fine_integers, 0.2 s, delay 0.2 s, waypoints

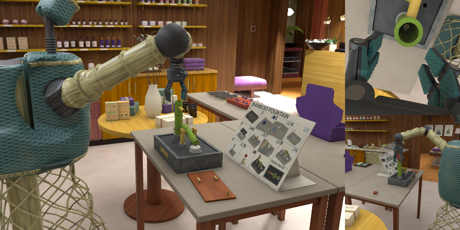R 613 -109 271, -1 -1 -100, -100 6 1, 70. Base. Camera -36 -1578 606, 38 89 -26, 92 -39 0
61278,-10924,27069,21467,-22783,-21,6982,0,0,0

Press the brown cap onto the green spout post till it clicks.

61870,-2192,21909,21413,-22850,4,6984,-7,1,-12
